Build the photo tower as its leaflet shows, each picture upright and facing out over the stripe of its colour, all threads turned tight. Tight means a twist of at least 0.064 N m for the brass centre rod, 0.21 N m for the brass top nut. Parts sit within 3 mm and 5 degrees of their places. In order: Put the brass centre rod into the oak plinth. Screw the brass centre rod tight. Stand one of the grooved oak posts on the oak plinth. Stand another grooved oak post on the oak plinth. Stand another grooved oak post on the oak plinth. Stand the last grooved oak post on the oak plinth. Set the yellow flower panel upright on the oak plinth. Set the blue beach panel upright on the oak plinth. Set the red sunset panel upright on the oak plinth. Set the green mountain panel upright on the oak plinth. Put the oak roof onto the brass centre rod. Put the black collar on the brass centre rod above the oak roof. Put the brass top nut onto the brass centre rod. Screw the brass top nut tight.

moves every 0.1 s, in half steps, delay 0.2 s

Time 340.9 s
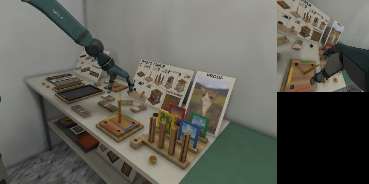C523 R482580442498600507597501523096t515490624i518604624m503600626e390473406

R503492497499498498500t500510501i501490501m500490499
R512478490496494495500t500516501i500488501m500488500
R524474478491490490500t500515501i500486500m500488500
R541488464484484484500t500512500i500488500m500488500
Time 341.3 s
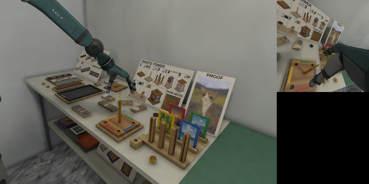C523 R483579441499600506597500524091t515494624i521600626m504599625e390472406

R553502454479480479500t500513500i500487500m500488500
R558514450476478478500t500513500i500487500m500488500
R558518450476478478500t500511500i500489500m500488500
R555520449474480479500t500502500i500498500m500499500
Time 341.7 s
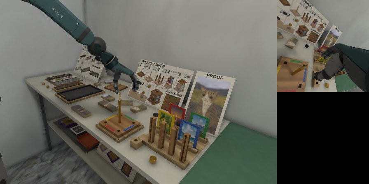C523 R492577433511599495593492536058t515511624i521583625m504584625e394475403

R555520449474480479500t500500499i500497500m500497500
R553520450472480479500t500499500
R553520450472480479500t500507499i500494499m500496499
R554520451472482479500t500501500i500499500m500499500
